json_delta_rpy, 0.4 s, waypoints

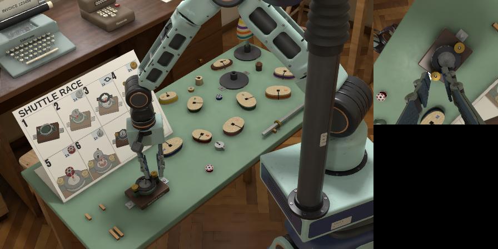R 304 400 70, 0 0 -100, 25 97 0, 27. Base. Camera -658 535 1042, 74 -19 -65, -33 -94 -10

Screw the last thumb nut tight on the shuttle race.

{"arm": {"position": {"x": -0.4, "y": 0.5, "z": -0.4}, "rotation": {"roll": 0.0, "pitch": -0.1, "yaw": -27.8}, "grip": 0.09}, "base": {"forward": 0.1, "left": 0.7, "turn_left": 0.0}}
